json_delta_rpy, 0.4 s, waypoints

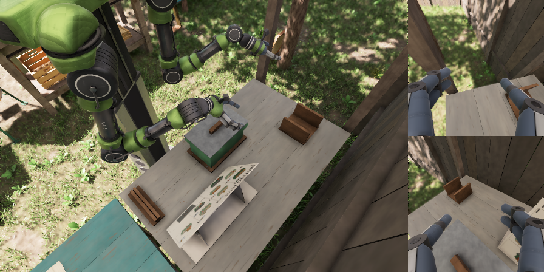R 434 12 320, 77 24 -59, 29 -96 0, 89, tips 0 -54 146, 12 53 147, -12 53 147. L 511 445 324, 58 58 -57, 71 -71 0, 89, tips 0 54 146, 12 -53 147, -12 -53 147. Base. Camera 521 -575 1090, -21 50 -84, 95 29 -6

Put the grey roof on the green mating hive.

{"right": {"position": {"x": 4.4, "y": 0.4, "z": 4.4}, "rotation": {"roll": 0.5, "pitch": -0.8, "yaw": -1.8}, "thumb": {"thumb_x": 0.0, "thumb_y": 0.2, "thumb_z": -0.1}, "index": {"index_x": 0.0, "index_y": 0.7, "index_z": -0.2}, "middle": {"middle_x": 0.0, "middle_y": 0.0, "middle_z": -0.2}}, "left": {"position": {"x": 1.1, "y": -0.3, "z": -0.6}, "rotation": {"roll": -0.3, "pitch": 0.2, "yaw": 0.0}, "thumb": {"thumb_x": 0.0, "thumb_y": 0.3, "thumb_z": 0.0}, "index": {"index_x": 0.0, "index_y": -0.4, "index_z": 0.0}, "middle": {"middle_x": 0.0, "middle_y": -0.4, "middle_z": 0.0}}, "base": {"forward": 0.0, "left": 0.1, "turn_left": 0.0}}
